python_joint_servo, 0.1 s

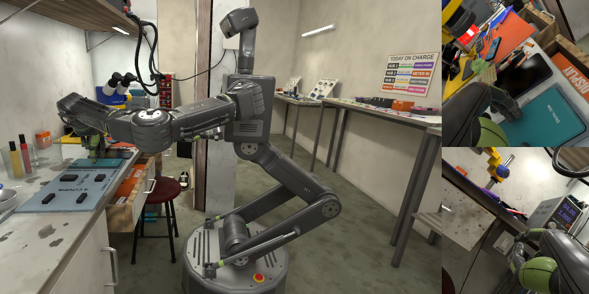R joints -64 40 27 109 23 26 23, 283 -447 636, 71 5 -70, 70 5 71, 0, tips 33 78 95, 29 110 121, 6 40 64, -10 38 59, -22 38 54. L joints 75 38 -71 74 105 -72 -56, 546 147 755, 3 -1 -100, -8 100 -1, 35, tips 15 -22 124, 23 -72 125, 7 -72 125, -10 -40 66, -21 -39 59. Torso joints 227. Base. Camera 168 978 1071, -7 -95 -30, -100 6 5
right.servo_j([-1.117, 0.703, 0.467, 1.906, 0.408, 0.462, 0.404])
right.gripper.move(0.000)
right.move_thumb(0.033, 0.078, 0.095)
right.move_index(0.029, 0.110, 0.121)
right.move_middle(0.006, 0.040, 0.064)
right.move_ring(-0.010, 0.038, 0.059)
right.move_little(-0.022, 0.038, 0.054)
left.servo_j([1.307, 0.663, -1.232, 1.299, 1.835, -1.261, -0.972])
left.gripper.move(0.035)
left.move_thumb(0.015, -0.022, 0.124)
left.move_index(0.023, -0.072, 0.125)
left.move_middle(0.007, -0.072, 0.125)
left.move_ring(-0.010, -0.040, 0.066)
left.move_little(-0.021, -0.039, 0.059)
torso.move(0.227)
base.move(0.000, 0.000, 0.000)

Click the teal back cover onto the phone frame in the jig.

right.servo_j([-1.117, 0.704, 0.467, 1.906, 0.408, 0.461, 0.404])
right.move_index(0.029, 0.110, 0.122)
right.move_middle(0.005, 0.040, 0.065)
right.move_ring(-0.010, 0.038, 0.058)
left.servo_j([1.288, 0.661, -1.233, 1.291, 1.829, -1.249, -0.986])
left.gripper.move(0.036)
left.move_thumb(0.015, -0.021, 0.124)
left.move_middle(0.007, -0.073, 0.125)
left.move_little(-0.022, -0.040, 0.059)
